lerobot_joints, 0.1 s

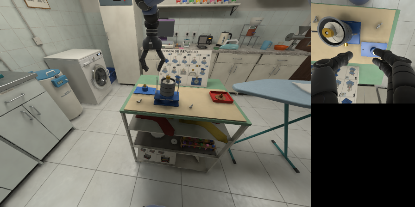R joints 139 -1 -131 81 -58 55 81, 802 98 220, -2 0 -100, 3 100 0, 57, tips 0 -41 176, 15 39 178, -15 39 178. Torso joints 458. Base. Camera 141 7 465, 77 8 -63, 11 -99 0
{"j1.pos": 138.6, "j2.pos": -0.5, "j3.pos": -130.6, "j4.pos": 81.3, "j5.pos": -58.2, "j6.pos": 54.5, "j7.pos": 80.9, "grip.pos": 38, "thumb_x.pos": 0.0, "thumb_y.pos": -40.6, "thumb_z.pos": 176.5, "index_x.pos": 15.2, "index_y.pos": 39.2, "index_z.pos": 178.1, "middle_x.pos": -15.2, "middle_y.pos": 39.3, "middle_z.pos": 178.4, "t1.pos": 457.7, "forward.pos": 0.0, "left.pos": 0.0, "turn_left.pos": 0.0}

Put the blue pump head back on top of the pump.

{"j1.pos": 137.0, "j2.pos": -5.7, "j3.pos": -134.7, "j4.pos": 77.1, "j5.pos": -50.7, "j6.pos": 56.1, "j7.pos": 62.0, "grip.pos": 38, "thumb_x.pos": 0.0, "thumb_y.pos": -40.3, "thumb_z.pos": 176.5, "index_x.pos": 15.2, "index_y.pos": 38.7, "index_z.pos": 177.5, "middle_x.pos": -15.2, "middle_y.pos": 40.0, "middle_z.pos": 178.2, "t1.pos": 457.2, "forward.pos": 0.0, "left.pos": 0.0, "turn_left.pos": 0.0}
